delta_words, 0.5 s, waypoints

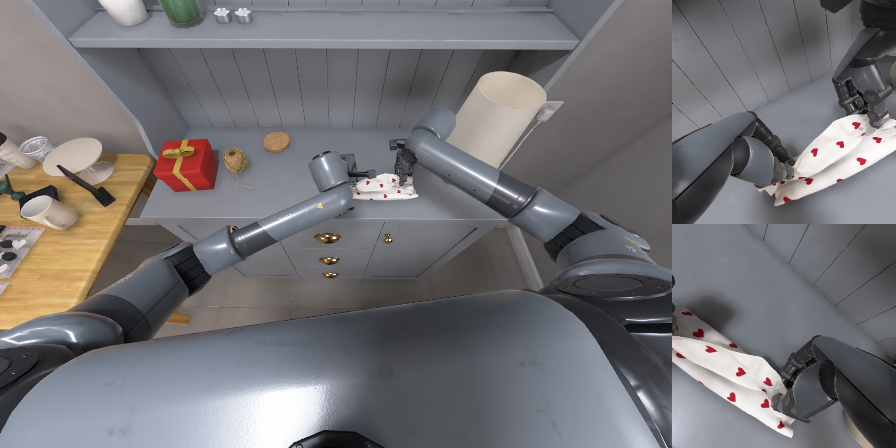R 209 568 465, 0 94 -35, 0 35 94, 9, tips 17 33 124, 25 60 125, 6 59 125, -14 58 121. L 53 548 441, 27 96 5, -1 5 -100, 0, tips 16 -41 124, 24 -50 125, 6 -51 126, -13 -48 121. Base. Camera 1504, 0 88 47, 100 0 0

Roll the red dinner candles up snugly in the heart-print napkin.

R away 3 tipaway 2 close 9t500509500i499490500m500489500r501490500 L right 0t505467484i498520490m500513493r500500500 B500500500
